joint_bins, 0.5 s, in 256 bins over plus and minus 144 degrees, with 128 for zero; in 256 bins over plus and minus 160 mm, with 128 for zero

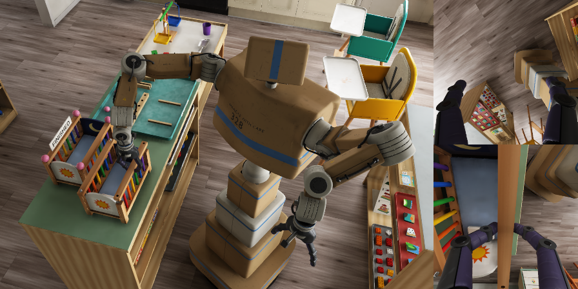R joints 102 39 -119 89 -68 10 19, 423 -337 192, -1 1 -100, -49 87 1, 18, tips 0 -18 146, 0 16 146. L joints -18 146 16 120 -49 37 -118, 325 374 375, 0 0 -100, 0 -100 0, 126, tips 0 75 146, 0 -74 147. Torso joints 617. Base. Camera 881 526 1439, -49 -43 -76, -69 72 4

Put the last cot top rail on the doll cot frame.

127 128 128 128 128 128 128 5 128 128 128 128 128 128 128 128 128 128 128 128 128 255 128 128 128 128 128 128 128 128 128 128
